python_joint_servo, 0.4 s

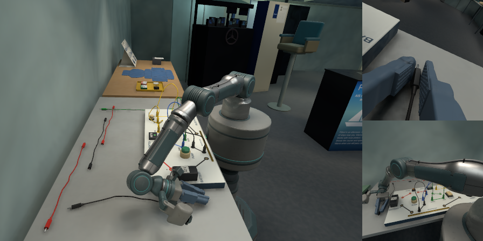R joints -66 82 46 43 107 28, 116 584 22, -86 -34 -38, -41 91 11, 12. Torso joints 192. Base. Camera 105 1207 629, 17 -88 -44, -97 -22 7
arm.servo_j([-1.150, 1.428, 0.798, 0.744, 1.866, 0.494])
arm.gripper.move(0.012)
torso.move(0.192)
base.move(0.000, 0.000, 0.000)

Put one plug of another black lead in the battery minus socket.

arm.servo_j([-1.166, 1.063, 1.206, 0.608, 1.555, 0.524])
arm.gripper.move(0.008)
